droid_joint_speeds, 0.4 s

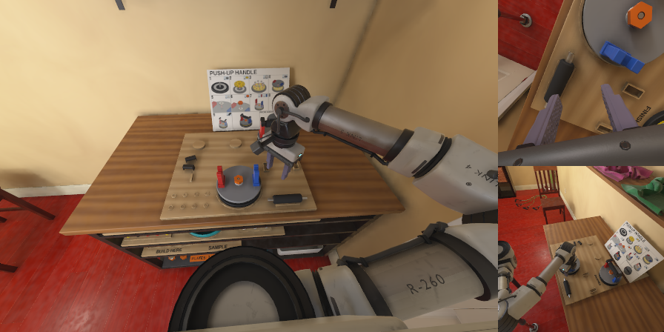R joints 87 109 -77 127 -67 88 92, 582 -119 163, 0 1 -100, 77 64 1, 50. Torso joints 599. Base. Head -4 49. Camera 248 -5 569, 66 -5 -75, -7 -100 0

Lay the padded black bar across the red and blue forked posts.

[0.30, -0.02, -0.47, 0.18, -0.34, -0.39, 1.14, 0.54, 0.000, 0.000, 0.000, 0.000, 0.00, 0.00]
